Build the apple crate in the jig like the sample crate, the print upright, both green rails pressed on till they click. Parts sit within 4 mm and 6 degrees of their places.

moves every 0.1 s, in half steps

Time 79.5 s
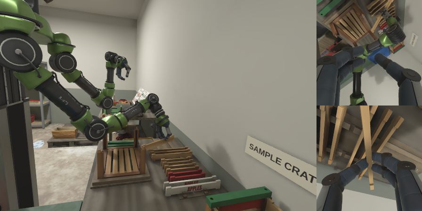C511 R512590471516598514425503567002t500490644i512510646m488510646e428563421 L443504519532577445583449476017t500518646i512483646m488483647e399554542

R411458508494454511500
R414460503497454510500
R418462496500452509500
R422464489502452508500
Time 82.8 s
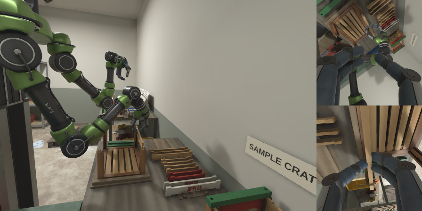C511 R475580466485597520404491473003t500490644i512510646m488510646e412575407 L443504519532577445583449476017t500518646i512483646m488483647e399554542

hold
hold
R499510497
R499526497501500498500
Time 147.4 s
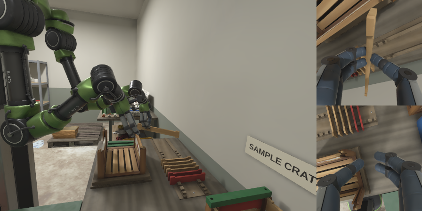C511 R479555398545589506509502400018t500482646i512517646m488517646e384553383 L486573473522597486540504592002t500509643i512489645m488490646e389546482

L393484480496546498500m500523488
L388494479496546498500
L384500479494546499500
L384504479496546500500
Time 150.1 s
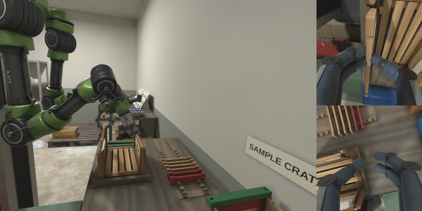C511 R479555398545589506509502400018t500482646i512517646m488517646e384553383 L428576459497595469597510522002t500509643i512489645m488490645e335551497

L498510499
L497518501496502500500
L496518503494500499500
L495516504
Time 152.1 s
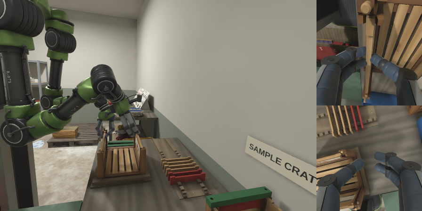C511 R479555398545589506509502400018t500482646i512517646m488517646e384553383 L428587459497596471597510521002t500509643i512489645m488490645e332550498

hold
R510510508t500501500 Lt500483492i500516493m500518491
R525522516498498504500t500506498i500496499m500496499 Lt500494497i500506498m500507497
R545540527498496508500t500502500i500498500m500498500 L497500501t500501500i500499500m500499500
R561552534497494510500t500508497i500494498m500494498 L497498501t500502500i500498500m500498500
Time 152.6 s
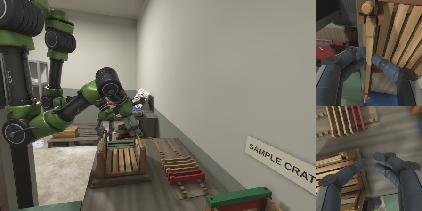C511 R483559400543590506510501401012t500486645i512515646m488515646e387553383 L428587459497596471597510521005t500511643i512489645m488489646e332550498

R575566542496494511500t500499500i500501500m500501500 L498484499t500502500i500497500m500497500
R585572549494494511500t500498501i500501501m500501501 L497468501
R587576553493494512500i500502501m500502501 L502446513497500496500
R589578554493492512500 L510432531495498493500t500501500m500498500
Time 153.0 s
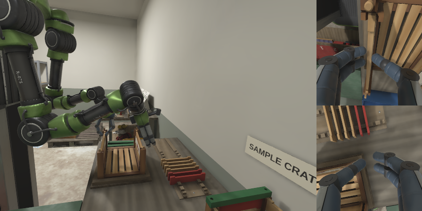C511 R497571408536593504514499401013t500485645i512515646m488515647e400552384 L428583459497596471597510521009t500513644i512486645m488487646e333550498

R589578554495492513500 L524420556496494491500t500503501i500498501m500497501
R589578554495492513500 L532416579497492489500t500504502
R589578554495494513500 L539416595497490489500i500497501
R589580554495494513500 L540418602497490489500t500503501m500498500
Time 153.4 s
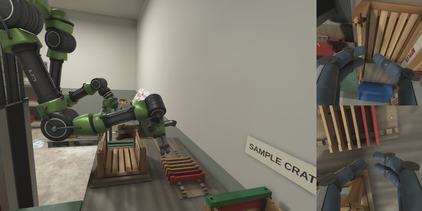C511 R511583417528596502518497402014t500484646i512515646m488515646e416547388 L432571469503595468597505524014t500516645i512485646m488484646e335551492

R585580554496494511500 L540420605497490489500
R579578551496494511500 L540420606497492489500m500499500
R565572543496494511500 L538420605497492489500
R551564532497494510500 L535418606497492489500
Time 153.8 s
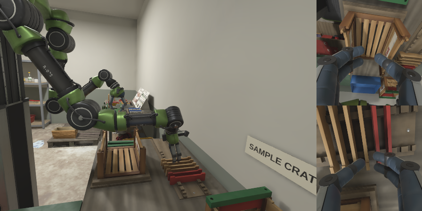C511 R525598426520598500522495402014t500484646i512515646m488515646e435537393 L439557487511594466596499529018t500518645i512483646m488483646e347553489

R531552519496496507500 L531416606496492486500
R513538509497498505500 L526412606496492486500
R504522502498498504500 L519410602499492486500
L516408600499492486500
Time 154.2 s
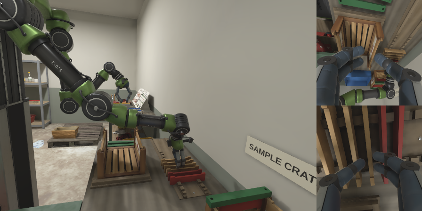C511 R531607430515599498524494403014t500484646i512515646m488515646e444530396 L445542506520591465594493534018t500518645i512483646m488483646e364553494

L511406600500490484500
L511404600500490484500
L509404599499492486500
L508406598499492486500
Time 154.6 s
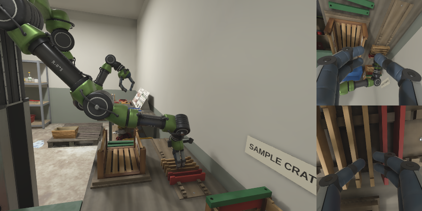C511 R531608430515599498525494403014t500484646i512515646m488515646e445530396 L448526524530589466591484539018t500518645i512483646m488483646e377549508

L506410592499492486500
L505416585498492487500
L503430568499494490500
R496498498 L501448551499496493500
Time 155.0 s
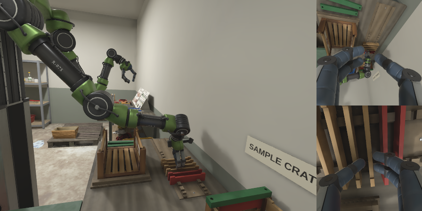C511 R531608430515599498525494403014t500484646i512515646m488515646e444530396 L450509541540585466587477544018t500518645i512483646m488483646e385542523

L499470527
L499486511
hold
hold
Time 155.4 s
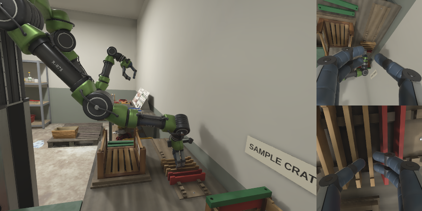C511 R531608430515599498525494403014t500484646i512515646m488515646e444530396 L450506545541585466586476545018t500518645i512483646m488483646e387540527

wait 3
R499498497 L497498496
hold
hold
L499498497
hold
hold
R497512496
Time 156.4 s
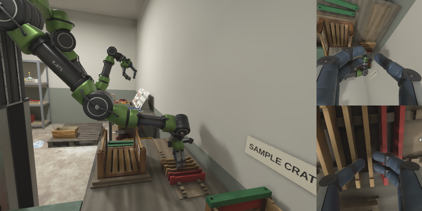C511 R531608429515599498525494403014t500484646i512515646m488515646e445530396 L450506545541585467586476545018t500518645i512483646m488483646e387540527

R497526496
R497530496
R498522499
R498510499
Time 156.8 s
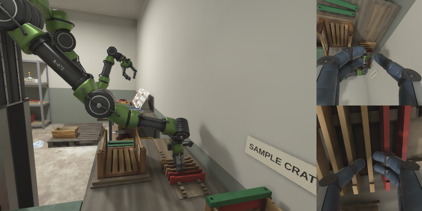C511 R531612429515599498525494403014t500484646i512515646m488515646e446528396 L450505545541585467586476545018t500518645i512483646m488483646e387540527

hold
hold
hold
R496498498502500501500
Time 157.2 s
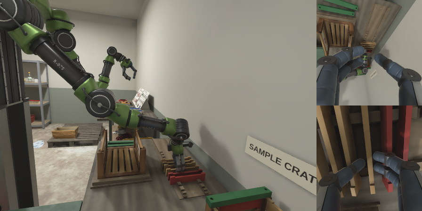C511 R531613429515599498525494403013t500484646i512515646m488515646e447528397 L450505545541585467586476545018t500518645i512483646m488483646e387540527

Rt500504500i500496500m500497500
Rt500505500m500496500
Rt500505500i500496500m500496500
Rt500505500i500495500m500496500
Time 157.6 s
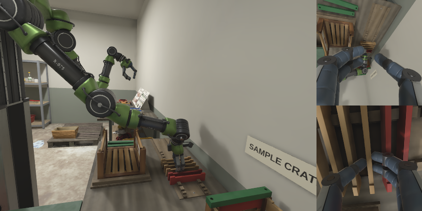C511 R531613429514599499525495403007t500488646i512512647m488512647e447527396 L450506545541585467586476545018t500518645i512483646m488483646e387540527

Rt500502499i500499500m500499500
Rt500512494i500491496m500491496
Rt500523487i500483491m500483491
Rt500529481i500476487m500477487
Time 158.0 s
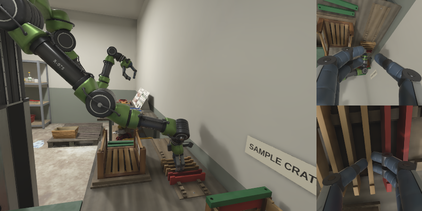C511 R531613429514599499525495403003t500490645i512511646m488511646e447528396 L450505545541585467586476545018t500518645i512483646m488483646e387540527

R498496499t500528482i500477488m500478488
R498484499t500527483m500477489
R496470498t500526484
R495456497499502497500
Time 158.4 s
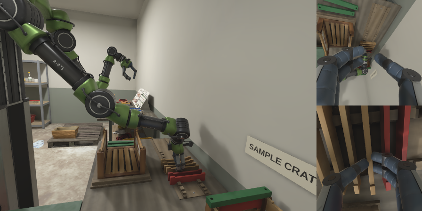C511 R531611429514599499525495403002t500491644i512511646m488511646e446528396 L450506545541585467586476545018t500518645i512483646m488483646e387540527

R489448494
R471440486
R453434478498500499500
R429430468498500499500
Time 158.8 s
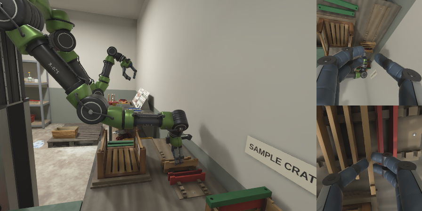C511 R527601428516599498524494403002t500491644i512511646m488511646e438535394 L450506545541585466586476545018t500518645i512483646m488483646e387540527

R412426461496502498500
R401428457
R396428456496502498500
R395432458498502499500
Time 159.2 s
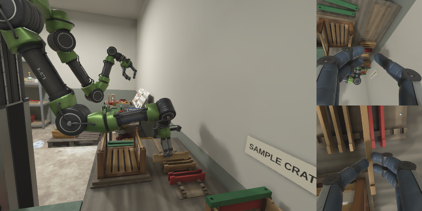C511 R512589421517598496523492403002t500491644i512511646m488511646e422545390 L450505545541585466586476545018t500518645i512483646m488483646e387540527

R393434462499504497500
R390438467499504497500
R386444471497504496500
R381452480497504496500
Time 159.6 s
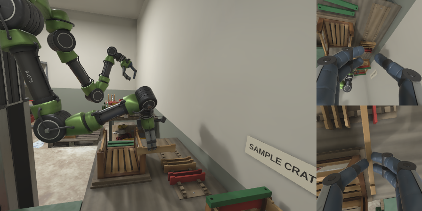C511 R493578414520598495521491403002t500491644i512511646m488511646e405551387 L450505545541585466586476545018t500518645i512483646m488483646e387540527

R376460489
R373470498498502499500
R374480506498500499500
R385494510498498499500
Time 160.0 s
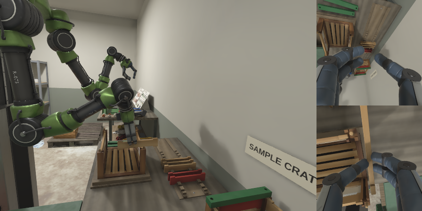C511 R472572413521597494519490402002t500491644i512511646m488511646e387553384 L450505545541585467586476545018t500518645i512483646m488483646e387540527

R401504514499494502500t500525485i500476487m500476488
R427514512500492504500
R453522511499492506500
R477518505
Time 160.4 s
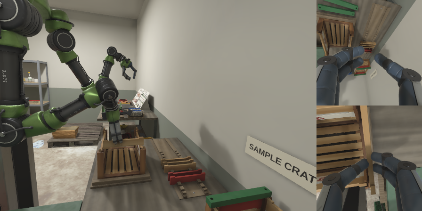C511 R458573416520598494523489403002t500491644i512511646m488511646e374553381 L450505545541585467586476545018t500518645i512483646m488483646e387540527

hold
hold
hold
hold
R498504499503500499500
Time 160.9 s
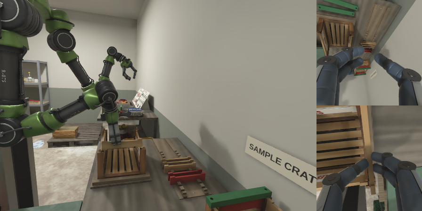C511 R457575416519598494524489404002t500491644i512511646m488511646e374553381 L450505545541585467586476545018t500518645i512483646m488483646e387540527

R500512500504502497500
R498518499503502495500
R496518498502500492500
R493514496
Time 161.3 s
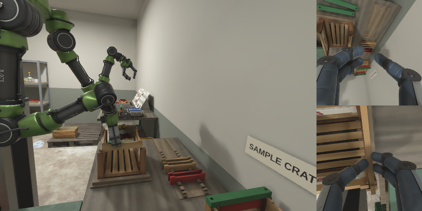C511 R457577416522598495523490403002t500491644i512511646m488511646e371552380 L450506545541585467586476545018t500518645i512483646m488483646e387540527

R493508496501500498500
R495506497501500503500
R501506498499500506500
R503506499497500510500
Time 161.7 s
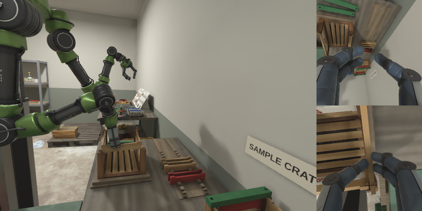C511 R456579416522597496523491403002t500491644i512511646m488511646e370552380 L450505545541585467586476545018t500518645i512483646m488483646e387540527

R503506499496500511500
hold
R498500499500500504500
hold
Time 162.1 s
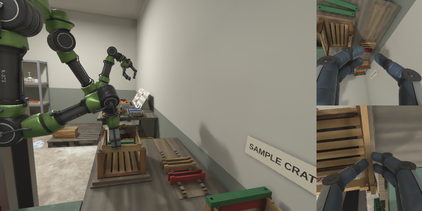C511 R457580416516598494524490403002t500491644i512511646m488511646e373552381 L450506545541585467586476545018t500518645i512483646m488483646e387540527

hold
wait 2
Rt500525486m500476487
R499500497
R498502499
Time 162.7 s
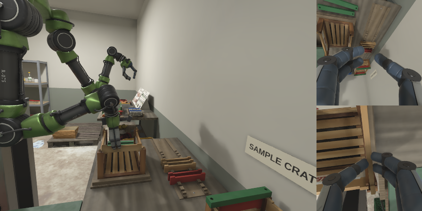C511 R456580416516599494524490403002t500491644i512511646m488510646e373552381 L450506545541585467586476545018t500518645i512483646m488483646e387540527

hold
hold
hold
R497510496
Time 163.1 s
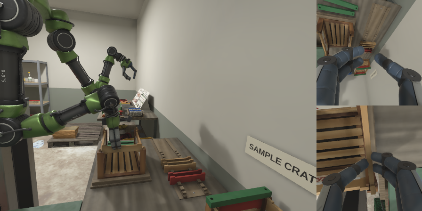C511 R456580416516599494524490403002t500491644i512510646m488510646e373552381 L450505545541585467586476545018t500518645i512483646m488483646e387540527

R497526496
R497552496
R498574499
R498590499
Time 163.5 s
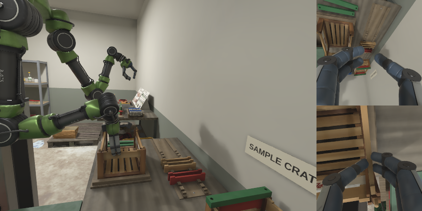C511 R457590416516599494524490403002t500491644i512510646m488510646e371552380 L450506545541585467586476545018t500518645i512483646m488483646e387540527

R498596499
R496588498
R496572498
R498550499
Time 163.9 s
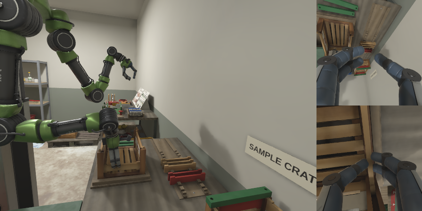C511 R456604416516599494524490403002t500491644i512510646m488510646e369552379 L450505545541585467586476545018t500518645i512483646m488483646e387540527

R499530497
R499514497
hold
R498502499
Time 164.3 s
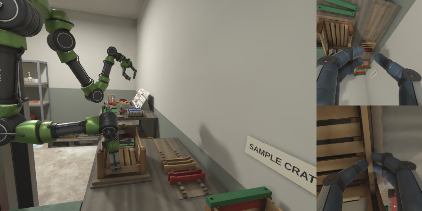C511 R457607416516599494524490403002t500491644i512510646m488510646e368552379 L450505545541585467586476545018t500518645i512483646m488483646e387540527

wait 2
Rt500513494i500487494m500487494
R499502497t500499500i500499500m500499500
Rt500498500i500501500m500501500
Rt500498500i500503500m500503500
Rt500497500i500504500m500504500
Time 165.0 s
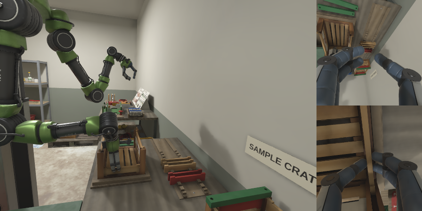C511 R457607416516599494524490403007t500488645i512512646m488512646e368552379 L450506545541585467586476545018t500518645i512483646m488483646e387540527

Rt500497500i500504500m500504500
Rm500502500
Rt500497500m500502500
Rt500497500i500501500
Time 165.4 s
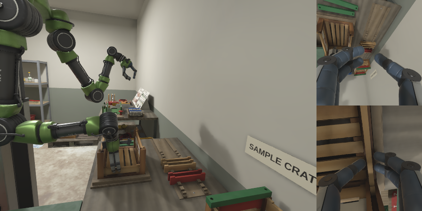C511 R457607416516599494524490403014t500484645i512516646m488516646e369552379 L450505545541585467586476545018t500518645i512483646m488483646e387540527

Ri500501500
hold
R499498497t500499500
R499490497t500499500
R496476498501500498500t500499500
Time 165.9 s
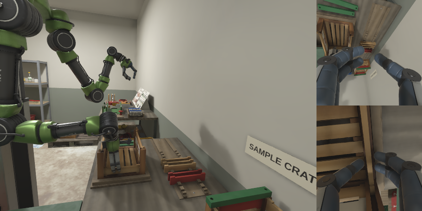C511 R457607416516599494524490403017t500482645i512517646m488516646e369552379 L450505545541585467586476545018t500518645i512483646m488483646e387540527

R501456498503502495500t500499500m500501500
R509436500506504489500t500500501
R528420504508504482500
R551408507510504478500
